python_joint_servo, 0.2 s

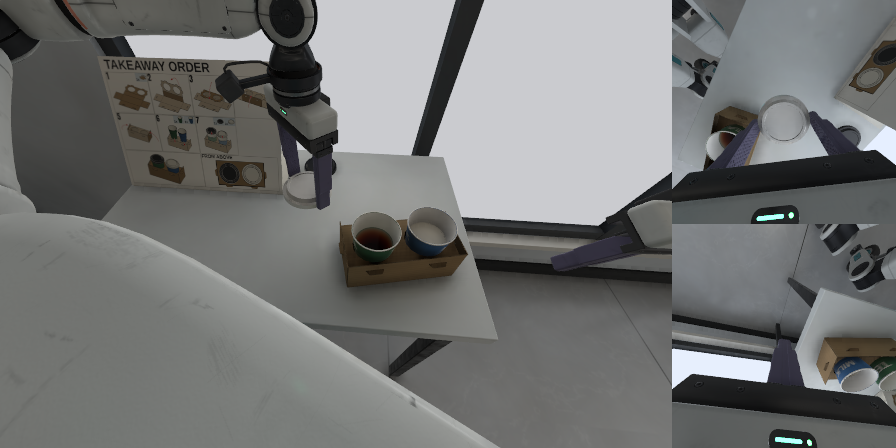R joints 90 51 -86 102 -86 78 -161, 500 -189 110, 14 24 -96, -54 83 13, 0. L joints 120 56 -113 114 106 -86 30, 410 258 148, 0 1 -100, 41 91 1, 94. Torso joints 289. Base. Head 30 52. Camera 135 38 471, 54 31 -79, 50 -87 0
right.servo_j([1.579, 0.894, -1.500, 1.784, -1.509, 1.368, -2.809])
right.gripper.move(0.000)
left.servo_j([2.096, 0.975, -1.966, 1.986, 1.846, -1.509, 0.522])
left.gripper.move(0.094)
torso.move(0.289)
base.move(0.000, 0.000, 0.000)
head.move(0.524, 0.905)

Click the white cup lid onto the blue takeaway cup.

left.servo_j([2.051, 0.802, -1.928, 1.905, 1.875, -1.466, 0.605])
left.gripper.move(0.084)
head.move(0.522, 0.904)
